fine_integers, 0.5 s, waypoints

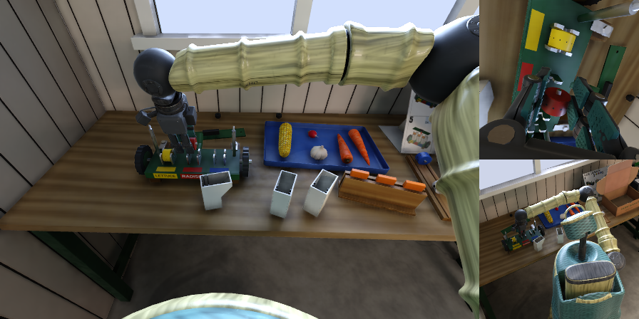R 516 357 126, 29 12 -95, 89 34 31, 35. Base. Camera 128 31 494, 69 28 -67, 38 -93 0
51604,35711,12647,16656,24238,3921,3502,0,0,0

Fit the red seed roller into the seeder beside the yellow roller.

51571,35594,11074,16652,24235,3918,2727,4,1,-4
